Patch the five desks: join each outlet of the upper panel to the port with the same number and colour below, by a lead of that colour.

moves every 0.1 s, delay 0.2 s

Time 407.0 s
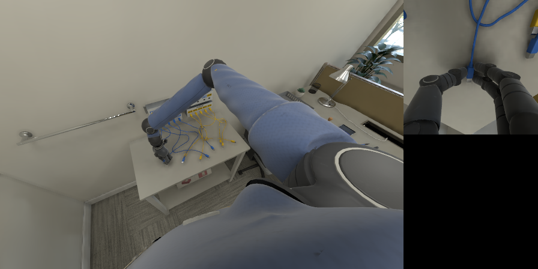C552 R436722371500600500591500458010t500482676i515516677m485514677e521572395 E473551

R499496499t500510496i500492497m500492497
hold
hold
R500494499m500493498
R500488499
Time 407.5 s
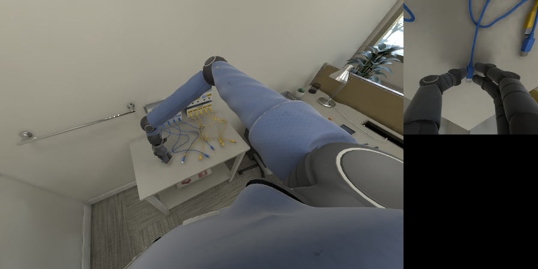C552 R436720371500600500591500458010t500482676i515516677m485514677e521571396 E473551

R499482499
R499477498e500484502
R499469499
R500462499
R500458500t500511496m500492497
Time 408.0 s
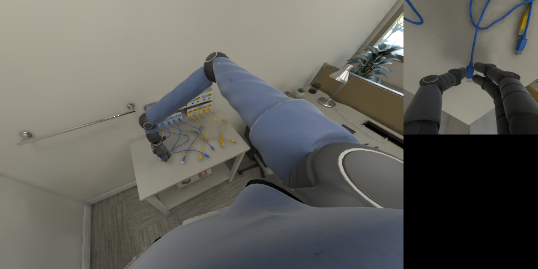C552 R436712371500600500591500458010t500482676i515516677m485514678e522564397 E473551

R502458502500502499500t500513494i500490496m500490496
R504458509499511498500t500515494i500489496m500489496
R508460516498522497500t500516493m500489495e516479504
R514465526498529497500i500488495m500488495e524483505
R518471533498533497500
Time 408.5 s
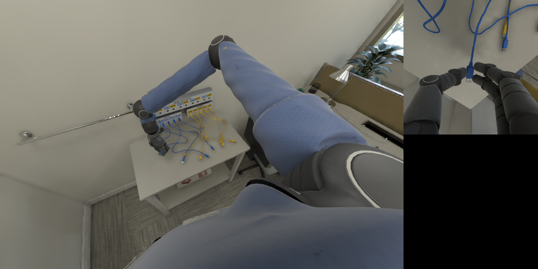C552 R437692373500600500588500453010t500482676i515516677m485514677e527553398 E473551

R519477536497535497500
R520479537496537497500
R521480540496539498500
R523480543496539498500
R524481544496539499500e536501501
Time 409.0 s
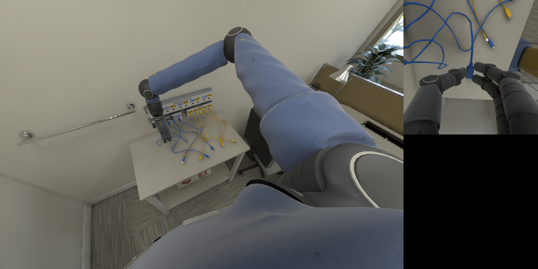C552 R447677392503600492538492408010t500482676i515515677m485514677e546548401 E473551

R524483544496539500500e536500500
R524485544497539500500
R524485543497539501500
R524487542497539501500
R523488541497538502500
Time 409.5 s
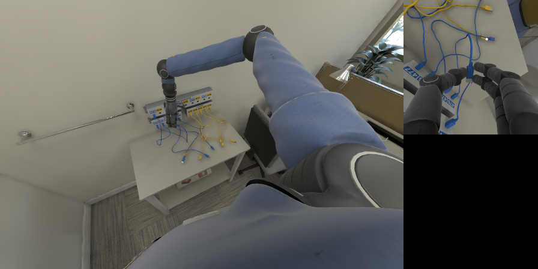C552 R459667416494599485467484407010t500482676i515515677m485514677e566549400 E473551

R519491535497536503500
R515494529498532503500e526509496
R510496526499522502500
R506499524500512501500
R500505522t500514495i500490497m500491497
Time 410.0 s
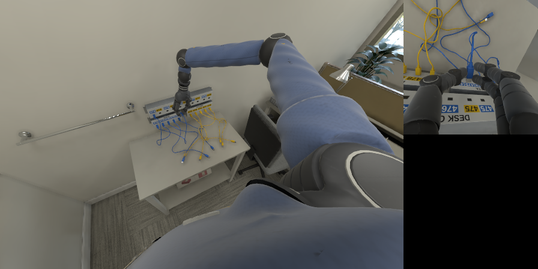C552 R469663434482597487421478443010t500482676i515515677m485514677e579553399 E473551

R494509521t500511496i500492498m500493498
R491509518
R493505514t500512495i500491497m500492497
R496501507t500511495i500492497
R499499501m500492497
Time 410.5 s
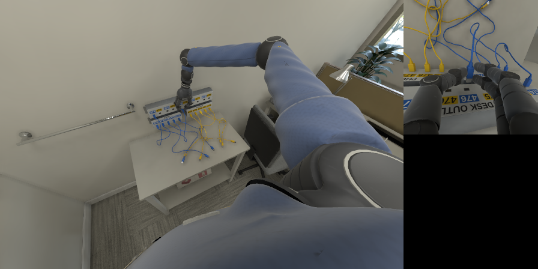C552 R468667447480597488416476452010t500482676i515516678m485514678e574555399 E473551

hold
hold
hold
hold
R498499501
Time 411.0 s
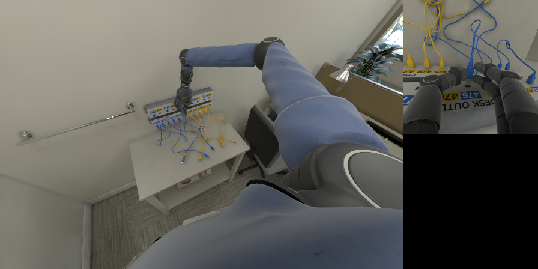C552 R468667449479597489416477451010t500482676i515516678m485514677e573556400 E473551

R497499503501499500500
R497499504
R497498502
R498498500
hold
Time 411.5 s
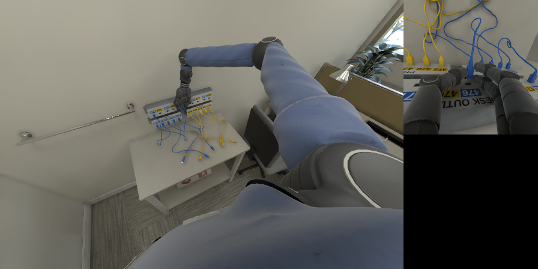C552 R467668451480597489416477450010t500482676i515516678m485514677e572556400 E473551

hold
R500498499499499500500
R500498499499499501500
R499498501
R498498502
R497498503499499500500
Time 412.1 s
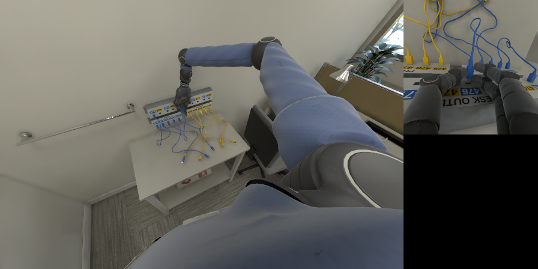C552 R467668451479597488417476450010t500482676i515516678m485514677e571556400 E473551

R498498503500498500500
R498498504500497500500t500512495i500491496
R498498505500496500500t500513495i500489496m500491497
Rt500515494i500488495m500489496
R498498503t500516493
